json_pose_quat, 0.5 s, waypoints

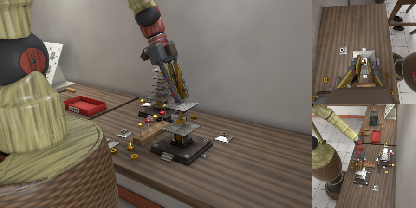R 494 -97 202, 0 -41 -91, -100 1 0, 19. Base. Camera -257 -604 514, 73 59 -35, 61 -79 -5
{"arm": {"position": [0.494, -0.097, 0.202], "rotation": [0.149, 0.688, -0.694, 0.149], "gripper": 0.019}, "base": [0.000, 0.000, 0.000]}

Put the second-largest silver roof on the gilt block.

{"arm": {"position": [0.494, -0.097, 0.150], "rotation": [0.146, 0.688, -0.694, 0.153], "gripper": 0.032}}
